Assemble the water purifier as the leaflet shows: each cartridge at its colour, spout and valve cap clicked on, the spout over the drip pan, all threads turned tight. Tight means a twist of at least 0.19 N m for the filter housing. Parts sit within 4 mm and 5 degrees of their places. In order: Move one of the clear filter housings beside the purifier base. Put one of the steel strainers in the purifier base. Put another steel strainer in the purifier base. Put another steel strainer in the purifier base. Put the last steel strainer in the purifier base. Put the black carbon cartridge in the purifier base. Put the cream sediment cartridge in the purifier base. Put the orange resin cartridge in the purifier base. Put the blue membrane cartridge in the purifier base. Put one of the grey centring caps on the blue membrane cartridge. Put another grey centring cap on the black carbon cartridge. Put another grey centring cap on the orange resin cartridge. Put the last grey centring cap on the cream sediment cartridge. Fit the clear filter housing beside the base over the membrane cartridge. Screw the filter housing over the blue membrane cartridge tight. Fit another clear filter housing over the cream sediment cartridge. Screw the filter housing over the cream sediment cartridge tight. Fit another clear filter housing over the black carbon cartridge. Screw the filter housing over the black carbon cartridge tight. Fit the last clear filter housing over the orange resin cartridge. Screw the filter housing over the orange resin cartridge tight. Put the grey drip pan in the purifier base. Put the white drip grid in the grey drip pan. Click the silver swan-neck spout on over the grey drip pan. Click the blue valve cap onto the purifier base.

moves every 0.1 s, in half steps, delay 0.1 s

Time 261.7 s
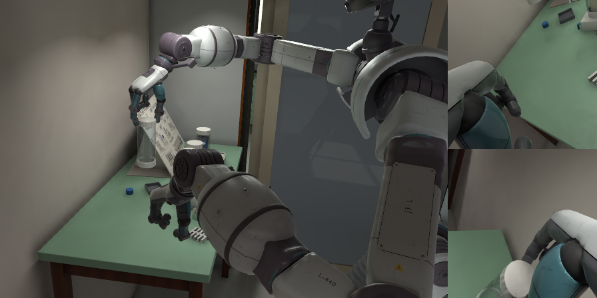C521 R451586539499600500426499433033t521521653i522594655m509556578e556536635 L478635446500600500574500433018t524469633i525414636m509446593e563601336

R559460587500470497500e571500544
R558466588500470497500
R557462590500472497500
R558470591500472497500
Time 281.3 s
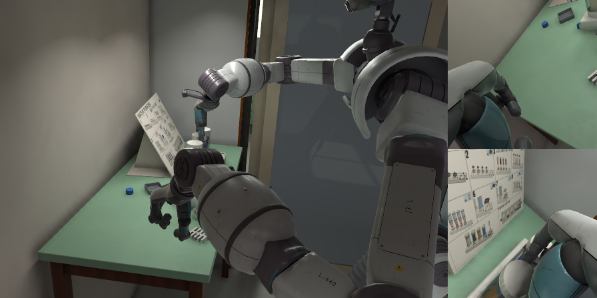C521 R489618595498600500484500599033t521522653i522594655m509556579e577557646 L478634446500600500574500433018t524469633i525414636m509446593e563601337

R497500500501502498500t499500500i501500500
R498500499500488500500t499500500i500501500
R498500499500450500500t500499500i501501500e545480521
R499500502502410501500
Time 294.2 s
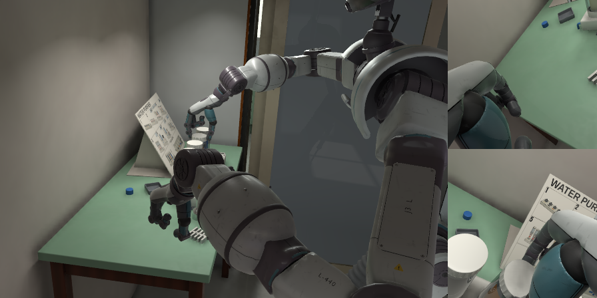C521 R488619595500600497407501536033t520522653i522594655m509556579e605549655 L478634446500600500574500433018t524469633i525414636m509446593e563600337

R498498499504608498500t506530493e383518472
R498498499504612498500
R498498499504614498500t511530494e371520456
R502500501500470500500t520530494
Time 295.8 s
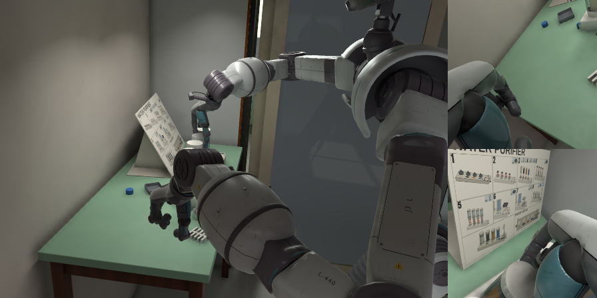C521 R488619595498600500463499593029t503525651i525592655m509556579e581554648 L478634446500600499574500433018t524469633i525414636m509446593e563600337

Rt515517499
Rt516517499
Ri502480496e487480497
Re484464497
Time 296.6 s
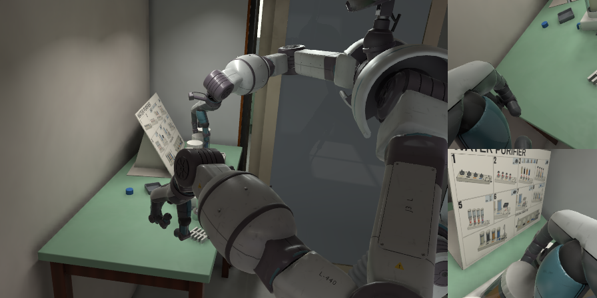C521 R488619595499600500463499593030t503524651i523593655m509556579e579544648 L478634446500600500574500433018t524469633i525414636m509446593e563601337

Re483456493
Re481456491
Rt517518499e482458490
Re482456487
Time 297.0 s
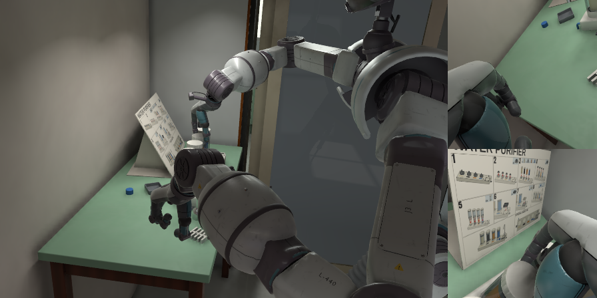C521 R488619595499600500463499593030t504525651i523593655m509556579e578536647 L478634446500600500574500433018t524469633i525414636m509446593e563601337

Re482454487
hold
hold
hold
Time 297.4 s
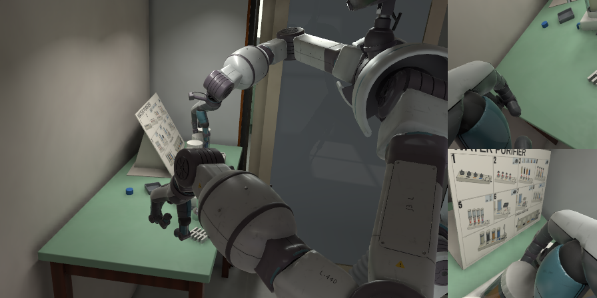C521 R488619595499600500463499593030t504525651i523593655m509556579e576530646 L478635446500600499574500433018t524469633i525414636m509446593e563600337

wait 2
R492494491t514517499i501481496
Rt507507500i500491499
Rt500499500i501500500
Ri501500500
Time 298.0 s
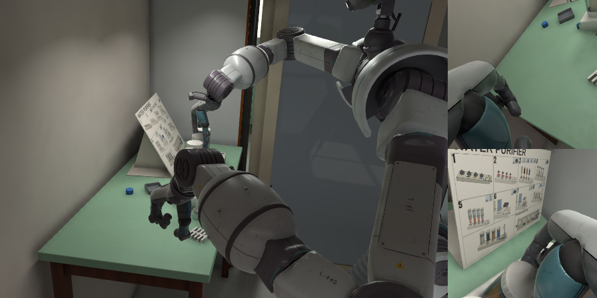C521 R488619595499600500463500593030t504524651i523594655m509556579e576530646 L478634446500600500574500433018t524469633i525414636m509446593e563600337

Rt501499500i501500500
Rt501499500i500499500
Rt501498500i500500499
R500496500t504493501i500503500m500499502
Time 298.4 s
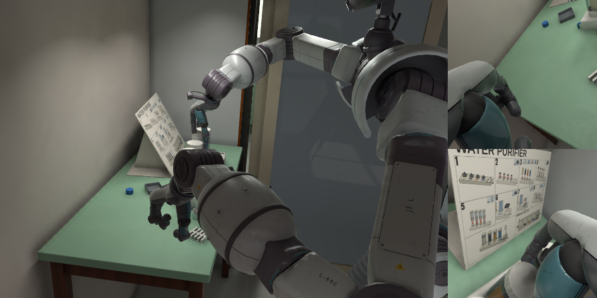C521 R487618594499600500463500593034t504522651i523597655m509556579e575530646 L478635445500600500574500433018t524469633i525414636m509446593e563600337

R500482500t510491502i499508500m500499507e500486497
R498468499501500498500t512489502i498511500
R491460492t511490501i499511499m500500507
R476462485501500496500t507491501i499507500m500500507
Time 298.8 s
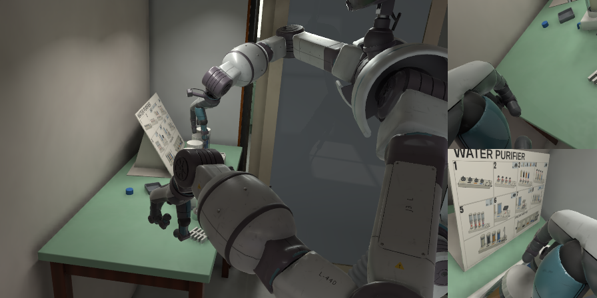C521 R487614594499600500464499593048t514512653i522606655m509555585e575527645 L478634445500600500574500433018t524469633i525414636m509446593e563600337

R447468467504500493500t505495500i500503500m500499506
R419478450505498488500m500499504e401470443
R404490440506496487500i500499500
R401498440508496488500m500500501
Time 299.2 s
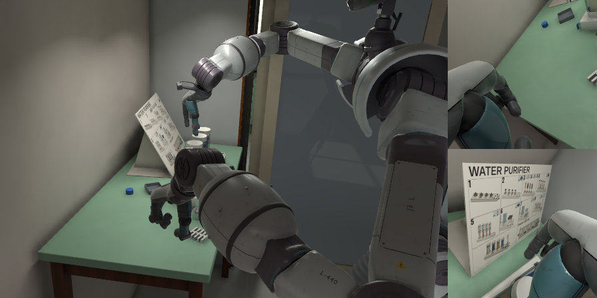C521 R475608586505600502463500593056t521506653i521611655m509554592e558523635 L478635446500600499574500433018t524469633i525414636m509446593e563601337

R405510441506496490500
R413530445506498490500e403508417
R426556454505498491500e414520422
R438578461506496490500e426536430
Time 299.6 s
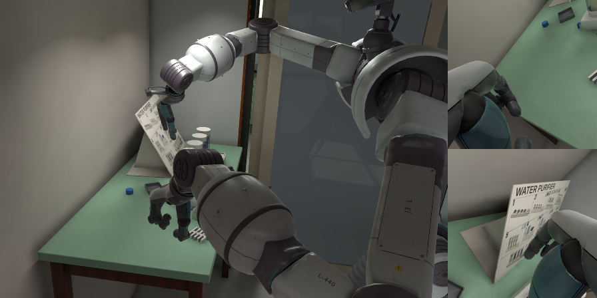C521 R456612574514599507461499592056t521506653i521611655m509554593e538524618 L478634446500600499574500433018t524469633i525414636m509446593e563600337

R454598473506496490500e440554442
R466606481506496490500e450554445
R478608489507498492500e460560454
R487610491507496492500e465562456
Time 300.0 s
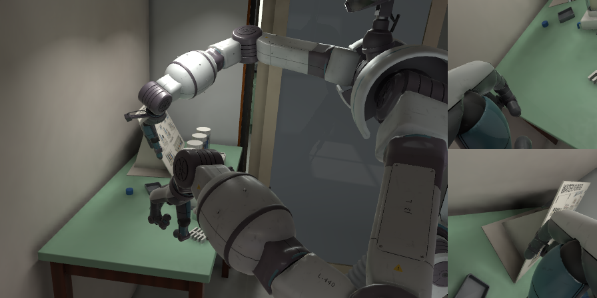C521 R447632569522597512459499591056t521506653i521611655m509554593e526535606 L478634445500600499574500433018t524469633i525414636m509446593e563600337

R495610496505498494500e474562463
R496594499503498497500e483552471
R499576502e489544482
R502556501
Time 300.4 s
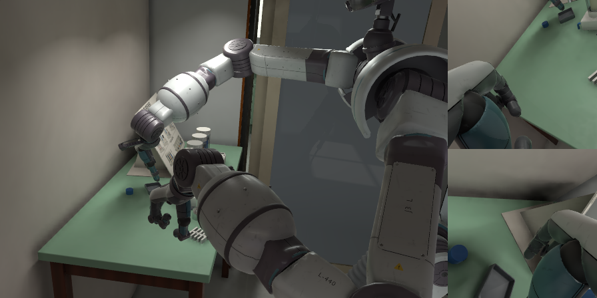C521 R446652568527595515458498591056t521506653i521611655m509554593e522547599 L478635445500600500574500433018t524469633i525414636m509446593e563600337

R502528501
hold
hold
hold
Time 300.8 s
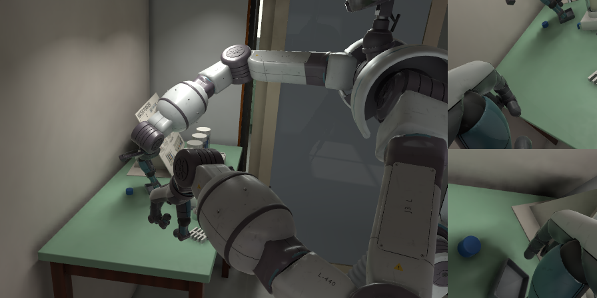C521 R446657568526595515457498590056t521506653i521611655m509554593e522549599 L478634446500600500574500433018t524469633i525414636m509446593e563600337

R503514505t500503500i500498500
R506528508t500507500i500495500
R505532507t500510500i500491500
R502522501502498501500t500506500i500490500
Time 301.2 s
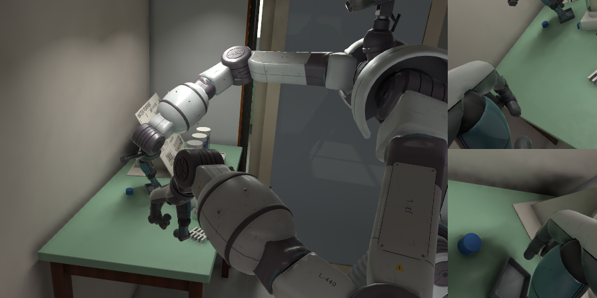C521 R447661569526595515457498590050t521510653i521607655m509554593e522552599 L478635445500600500574500433018t524469633i525414636m509446593e563600337

R500514500t500505500i500495500
R501508498500500500500t500504500i500495500
hold
Rt500499500i500499500
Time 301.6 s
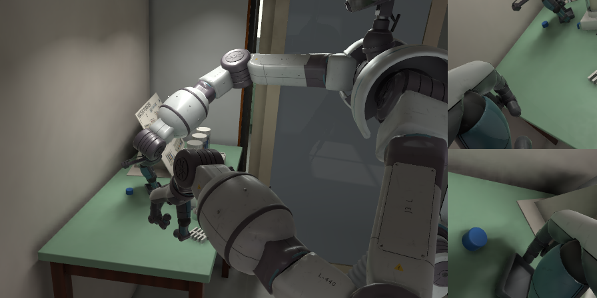C521 R447663569526595515457497590041t521516653i521600655m509554593e522553599 L478635445500600500574500433018t524469633i525414636m509446593e563600337

Rt501504500i501495500m500500499
Rt501510499i501489499m500500496
Rt501515499i502486499
R500496500m500500496
R500478500t501516499i502485499m500500496
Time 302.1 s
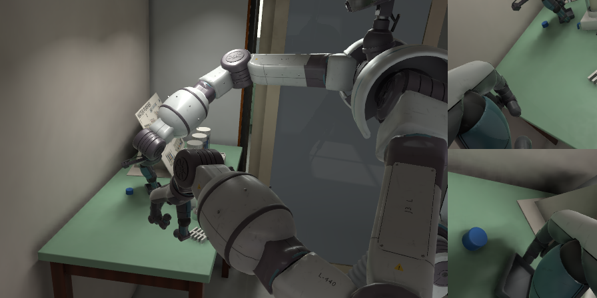C521 R447663569526595515457497590039t521517653i522598655m509554589e522553599 L478635445500600500574500433018t524469633i525414636m509446593e563600337

R499454502500498500500i501485498m500500496e504466511
R500428503500488500500t501514498m500500496e510446522
R503414503500476500500t501513499i501486499m500500496e519436533
R506410505500468500500t500512499i501488499m500500496e530432542
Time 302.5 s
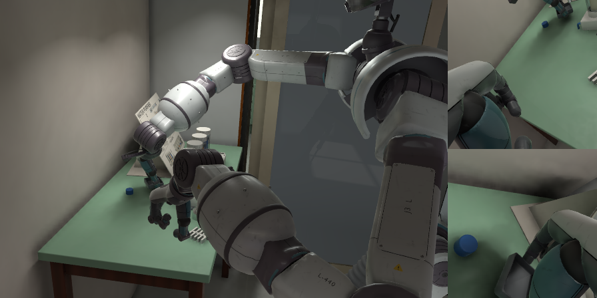C521 R447653569525595517452497588039t521517653i521598655m509554584e524543603 L478635446500600500574500433018t524469633i525414636m509446593e563601337

R506418511500464500500t500511499i501489499m500500496e535436544
R508422515500462497500t500510499i501490499m500501497e541440550
R510424519498462499500e547444552
R513426525498462499500i501491499m500501499e556448557
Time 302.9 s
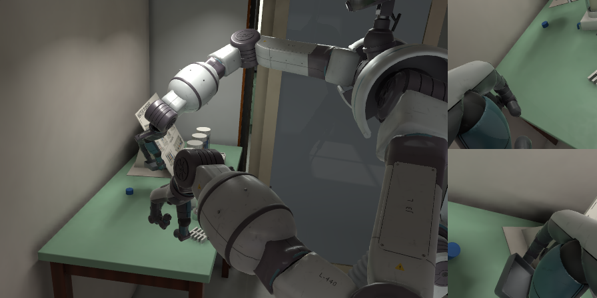C521 R448635572520595523431497572039t521517653i521598655m509555580e532531613 L478635446500600500574500433018t524469633i525414636m509446593e563601337

R513426533500462500500t500509499e562448557
R520434541500462500500
R523442550500462500500t501510499
R525452559498462499500t501512499i502489499
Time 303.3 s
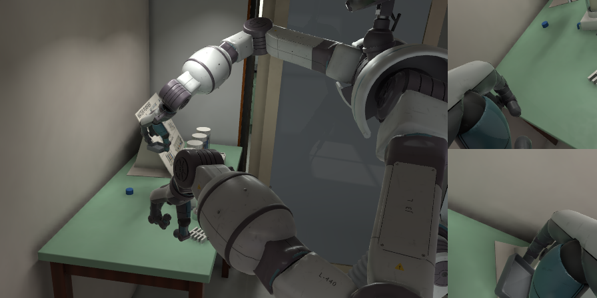C521 R451621579512595528414497550040t521516653i521598655m509556579e547522626 L478635445500600500574500433018t524469633i525414636m509446593e563600337

R527464566498460499500e595488570
R531476570497462500500e604500570
R533482572497462500500i501488499e608530571
R534478573499462502500t501513499
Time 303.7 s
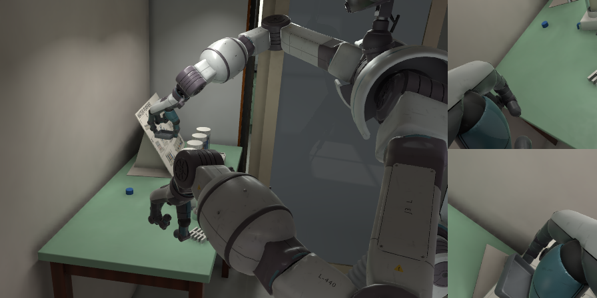C521 R457614593505595530403497524040t521517653i522598655m509556579e567521640 L478634445500600500574500433018t524469633i525414636m509446593e563600337

R542494574498462499500
R539476571499462502500
R545482567500462500500t501512499
R551486563500462500500
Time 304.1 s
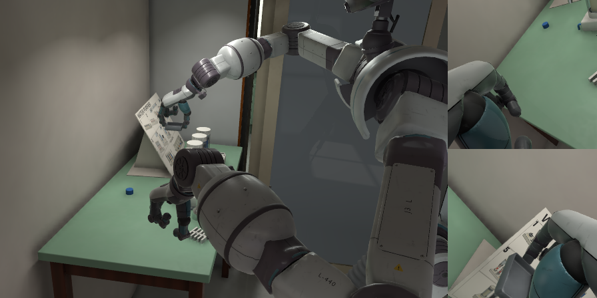C521 R464610607496595530400497497040t521517653i522598655m509556579e590527651 L478634446500600500574500433018t524469633i525414636m509446593e563601336

R552484565497462500500
R555482562497462500500
R558484559498462499500
R562484554498462499500
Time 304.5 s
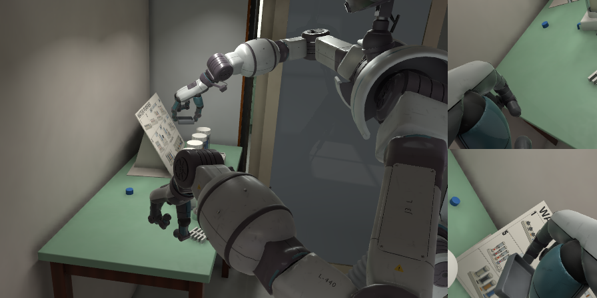C521 R475607620488595528405497469040t521517653i522598655m509556579e612533656 L478635446500600500574500433018t524469633i525414636m509446593e563601336

R564484551498462499500t501511499i501489499
R566486550498462499500
R567492548498460499500
R565506547498460499500
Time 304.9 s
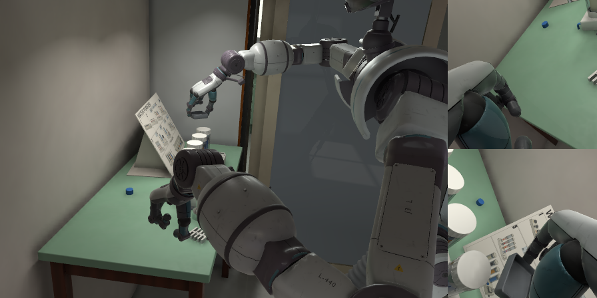C521 R488604630480595524417497444040t521517653i521598655m509556579e630540657 L478635445500600500574500433018t524469633i525414636m509446593e563601336

R562522544498462496500
R553544536498462496500
R545558531500462497500
R534570525500462497500
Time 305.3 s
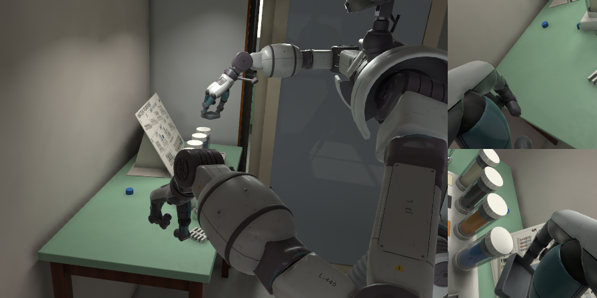C521 R500609638474595518436497423040t521517653i521598655m509556579e639545656 L478634446500600500574500433018t524469633i525414636m509446593e563601337

R528576519500462497500
R519578514500460497500
R514578512498460499500
R509580508498460499500
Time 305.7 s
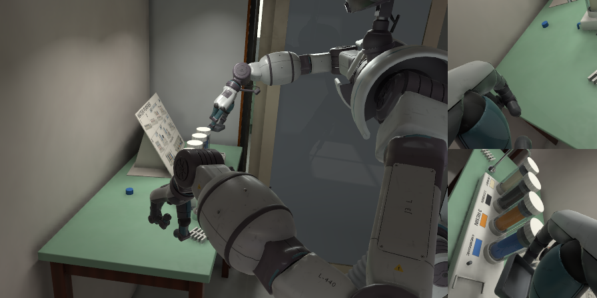C521 R505625641471595510460497409040t521517653i521598655m509556579e634544656 L478634446500600500574500433018t524469633i525414636m509446593e563601337

R508582507501464498500
R506584505501470498500
R505584504501478498500
R503570503501486498500
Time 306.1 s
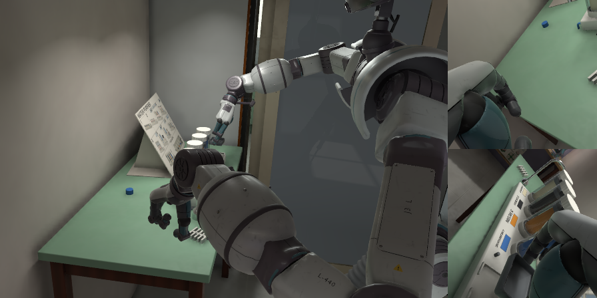C521 R507642642470595502483497402040t521517653i521598655m509556579e622544657 L478635446500600500574500433018t524469633i525414636m509446593e563601337

R500550500
R500526500500500500500
hold
R500500500
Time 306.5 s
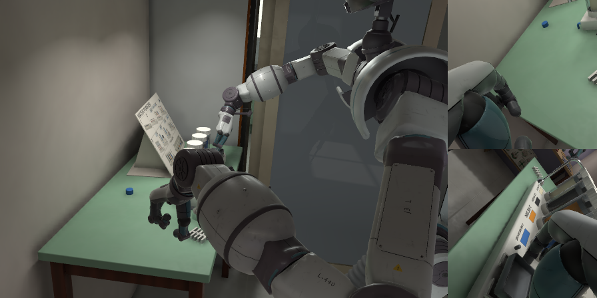C521 R507651643470596501486497401040t521517653i521598655m509556579e619545657 L478635446500600500574500433018t524469633i525414636m509446593e563601337

hold
hold
R502500501502500501500
R502502501503500503500
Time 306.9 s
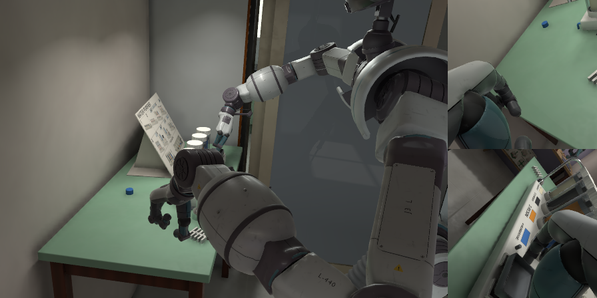C521 R507651643470595502486497401040t521517653i521598655m509556579e619545657 L478635446500600500574500433018t524469633i525414636m509446593e563601337

R502504501
R500508500
R500510500
R500512500
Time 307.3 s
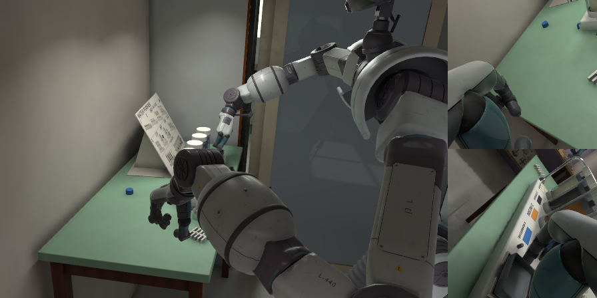C521 R507653643469595503486498401040t521517653i521598655m509556579e619546657 L478635445500600500574500433018t524469633i525414636m509446593e563601337

hold
hold
R500500500
hold
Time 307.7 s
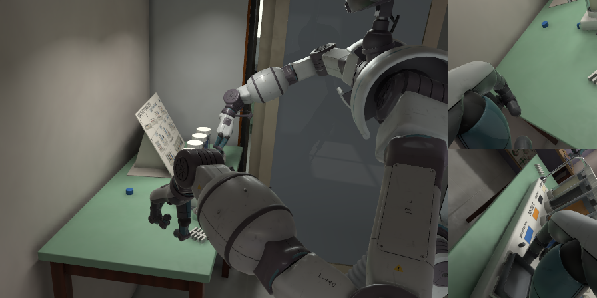C521 R507653643469595503486498401040t521517653i521598655m509556579e619546657 L478635445500600500574500433018t524469633i525414636m509446593e563601337

hold
hold
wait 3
Re503508500
hold
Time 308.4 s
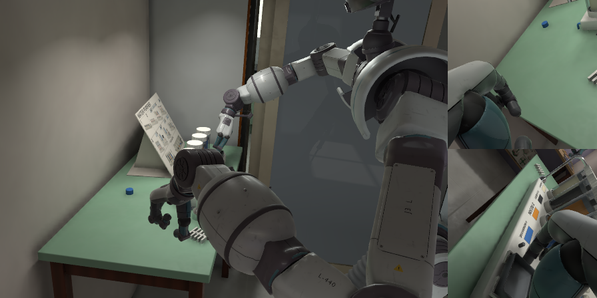C521 R507653643469595503486498401040t521517653i521598655m509556579e619546657 L478635446500600500574500433018t524469633i525414636m509446593e563601337

Re506516500
R498500499
Rt499511499e506518500
hold
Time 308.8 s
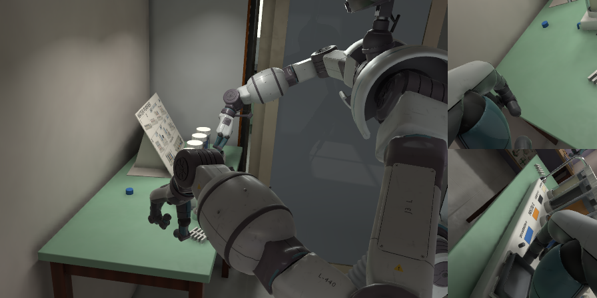C521 R507653643469595503486498401040t521517653i521598655m509556579e620549657 L478635446500600500574500433018t524469633i525414636m509446593e563601337

Re506518500
hold
Re506516500
hold
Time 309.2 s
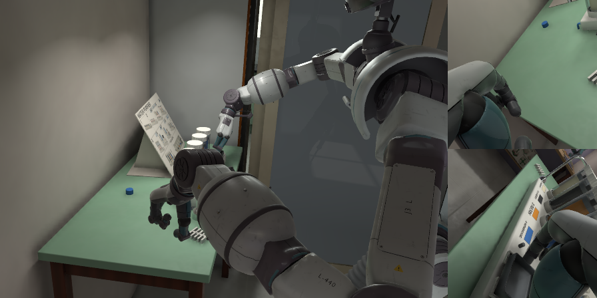C521 R507653643469595503486498401040t520517653i521598655m509556579e622551657 L478635446500600500574500433018t524469633i525414636m509446593e563601337

Re507516498
Rt502511499
Re504518498
hold
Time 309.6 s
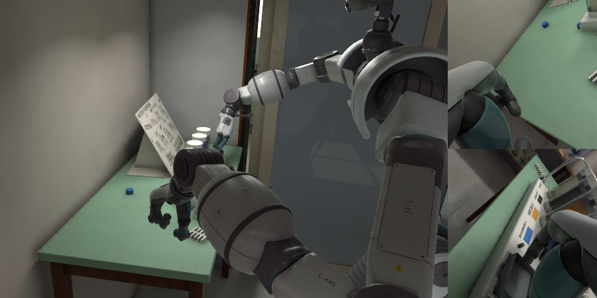C521 R507653643469595503486498401040t520517653i521598655m509556579e623554656 L478634445500600500574500433018t524469633i525414636m509446593e563601337

Re507516498
hold
Re504516498
hold
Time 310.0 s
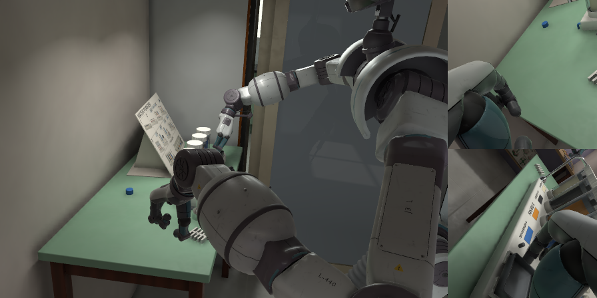C521 R507653643469595503486498401040t520517653i521598655m509556579e624557656 L478635445500600500574500433018t524469633i525414636m509446593e563601337

Re504518498
hold
Re504518498
Re505520497
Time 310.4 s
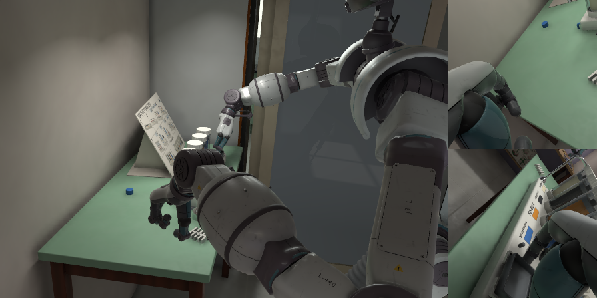C521 R507653643469595503486498401040t520516653i521598655m509556579e625560656 L478635446500600500574500433018t524469633i525414636m509446593e563601337

hold
Re505520497
hold
Re507526495
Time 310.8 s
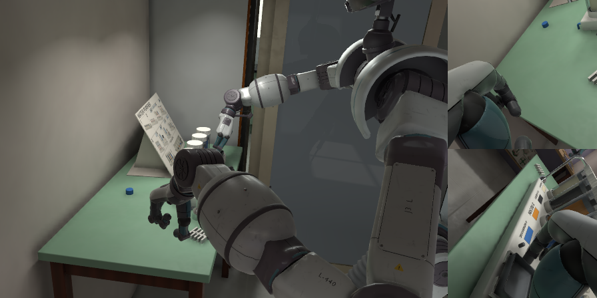C521 R507653643469595503486498401040t521516653i521598655m509556579e626564655 L478635446500600500574500433018t524469633i525414636m509446593e563601337

Re504524495
Re505530494
Re505528494
Re505528494
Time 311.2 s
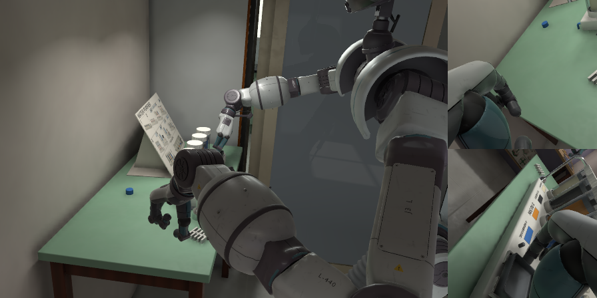C521 R507653643469595503486498401040t520516653i521598655m509556579e628569654 L478635446500600500574500433018t524469633i525414636m509446593e563601337

Re504532493
Re505538491
Re505542488
Re503544487
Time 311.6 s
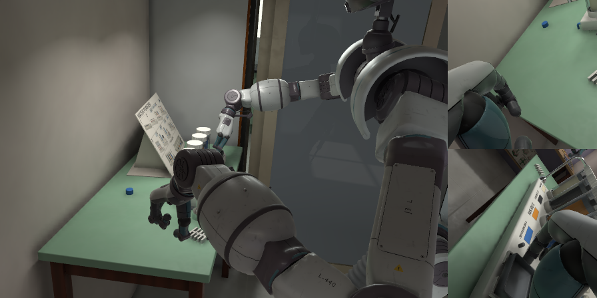C521 R507653643469595503486498401040t521516653i521598655m509556579e629576652 L478635445500600500574500433018t524469633i525414636m509446593e563601337

Re505544486
Re502550483
Re503552481
Re500556479
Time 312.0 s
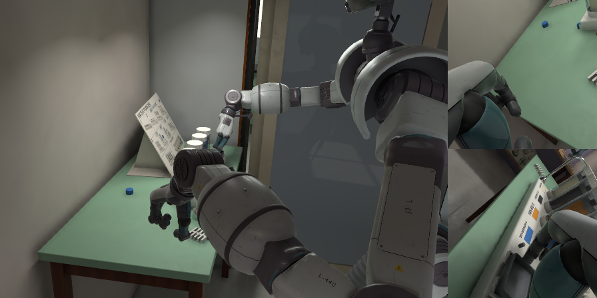C521 R507653643469595502486498401040t521516653i521598655m509556579e630586649 L478635445500600500574500433018t524469633i525414636m509446593e563601337

Re497560476
Re494560473
Re491560471
Re488560468
